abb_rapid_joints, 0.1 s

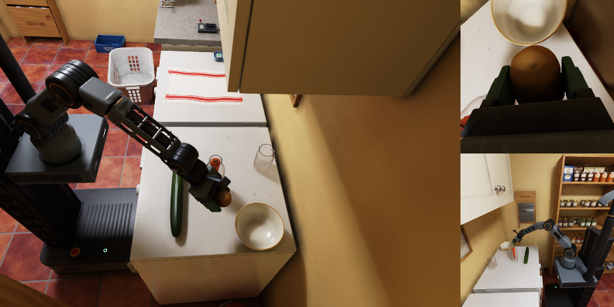R joints 26 38 84 1 18 -2, 640 -286 170, 58 -28 -77, -43 -90 0, 65. Torso joints 524. Camera 566 -699 941, 13 61 -79, 99 -9 9
MoveAbsJ [26.3,38.1,83.9,1.2,18.1,-1.6], vmax, fine, tool0;
g_MoveTo 65.5;
Set_torso [523.6];

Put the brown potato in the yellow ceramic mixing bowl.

MoveAbsJ [26.0,48.5,68.5,1.4,19.7,-2.0], vmax, fine, tool0;
g_MoveTo 55.5;
